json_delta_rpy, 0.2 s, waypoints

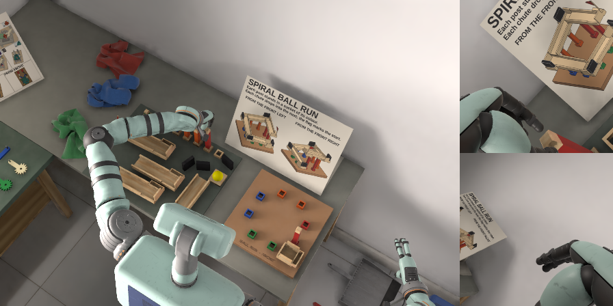R 457 -462 1043, 49 29 -82, 71 41 57, 81, tips 13 -10 103, 18 89 104, 3 90 105. L 622 295 876, 0 0 -100, -100 2 0, 13, tips 13 -22 104, 13 -57 105, 5 -36 62. Base. Camera -203 -299 2501, 42 25 -87, 53 -85 1

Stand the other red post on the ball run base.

{"right": {"position": {"x": 0.0, "y": -0.3, "z": -0.1}, "rotation": {"roll": 0.1, "pitch": -0.3, "yaw": 0.0}, "thumb": {"thumb_x": -0.1, "thumb_y": 0.1, "thumb_z": 0.0}, "index": {"index_x": 0.1, "index_y": -0.1, "index_z": 0.0}, "middle": {"middle_x": 0.0, "middle_y": -0.1, "middle_z": 0.0}}, "left": {"position": {"x": 0.4, "y": 0.2, "z": -8.5}, "rotation": {"roll": -0.1, "pitch": -0.1, "yaw": 0.5}, "grip": 0.10, "thumb": {"thumb_x": 0.0, "thumb_y": -2.8, "thumb_z": 0.0}, "index": {"index_x": 0.0, "index_y": 4.0, "index_z": 0.0}, "middle": {"middle_x": 0.0, "middle_y": -0.1, "middle_z": 0.2}}, "base": {"forward": 0.4, "left": -0.9, "turn_left": 0.1}}
